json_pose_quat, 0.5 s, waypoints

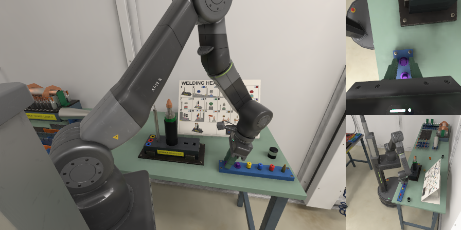R 167 -441 36, 12 27 -96, 90 -43 0, 28. Base. Camera -247 -154 504, 87 -16 -46, -22 -97 -6
{"arm": {"position": [0.167, -0.441, 0.036], "rotation": [0.080, -0.835, -0.530, -0.124], "gripper": 0.028}, "base": [0.000, 0.000, 0.000]}

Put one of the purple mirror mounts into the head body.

{"arm": {"position": [0.167, -0.441, 0.047], "gripper": 0.000}}
